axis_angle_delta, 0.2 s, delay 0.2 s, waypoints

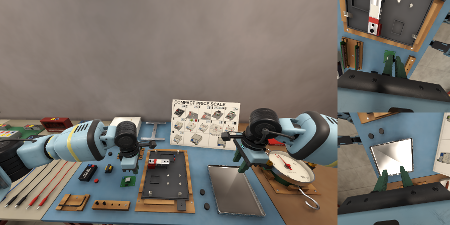R 388 -265 185, 0 1 -100, 100 1 0, 33. L 395 157 118, -1 0 -100, -100 -6 1, 8. Base. Camera 117 3 601, 84 3 -55, 3 -100 0

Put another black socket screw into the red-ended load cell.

right position: 0.0 0.0 0.0; rotation: 0.78 0.38 -0.51 0.6; gripper: 3.3
left position: 6.3 -5.1 1.3; rotation: 0.00 -0.01 1.00 26.3; gripper: 0.0
base: 0.0 0.0 0.0
